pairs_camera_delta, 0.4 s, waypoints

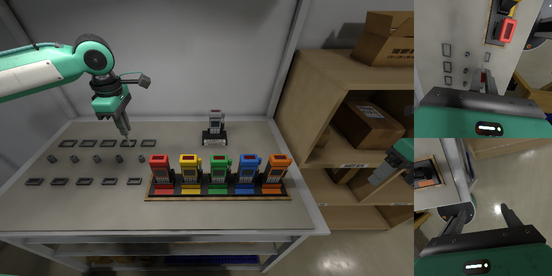R 457 102 411, 1 74 68, 100 -1 0, 80. L -246 -27 504, -1 74 67, 0 67 -74, 10. Base. Camera 571, 0 -74 -67

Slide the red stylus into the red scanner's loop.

R: position x=+0 y=+0 z=+0 | L: position x=+111 y=+6 z=-47 rotation rx=-0.1 ry=+0.2 rz=-0.2 grip=-10 | base forward=+0 left=+0 turn_left=+0.0
